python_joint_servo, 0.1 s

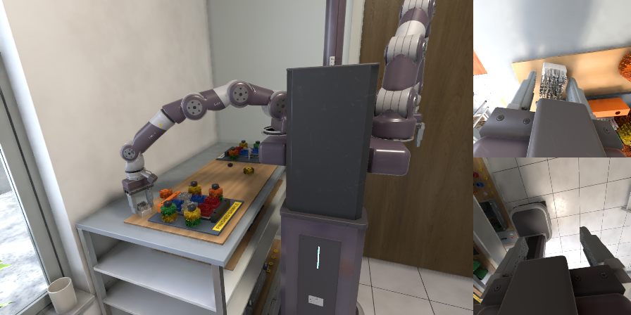R joints 20 14 14 134 0 18 -20, 305 -277 192, 0 0 -100, 0 -100 0, 94. L joints 124 71 18 39 0 53 -53, -240 643 38, 1 -1 -100, 95 -33 1, 55. Torso joints 779. Base. Camera -877 -32 494, 87 38 -31, 38 -92 -5
right.servo_j([0.347, 0.246, 0.237, 2.337, 0.002, 0.323, -0.349])
right.gripper.move(0.094)
left.servo_j([2.156, 1.244, 0.312, 0.675, 0.003, 0.918, -0.919])
left.gripper.move(0.055)
torso.move(0.779)
base.move(0.000, 0.000, 0.000)

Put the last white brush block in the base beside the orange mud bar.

right.servo_j([0.346, 0.246, 0.237, 2.338, 0.001, 0.323, -0.347])
left.servo_j([2.153, 1.241, 0.315, 0.677, -0.007, 0.913, -0.910])
left.gripper.move(0.015)
